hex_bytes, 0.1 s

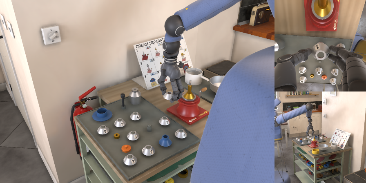R 141 676 1107, 0 100 0, 57 0 -82, 53, tips 0 -38 177, 15 37 178, -15 37 178. Base. Camera 849, -1 51 86, 100 3 0

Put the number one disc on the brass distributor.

90A7FE772800800800BF6800800800800800800800800800800800800
